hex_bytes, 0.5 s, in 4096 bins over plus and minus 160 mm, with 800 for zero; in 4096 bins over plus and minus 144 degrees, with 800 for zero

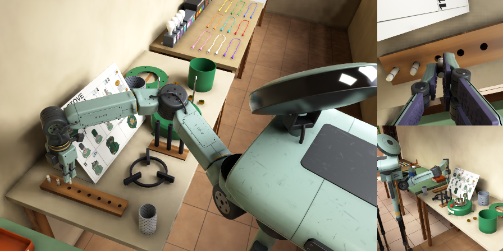R -331 864 654, 0 100 0, 83 0 -55, 6. Base. Camera 959, 7 67 74, 99 -10 0

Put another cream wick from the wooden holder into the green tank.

CC49C855B801800880FFF800800800
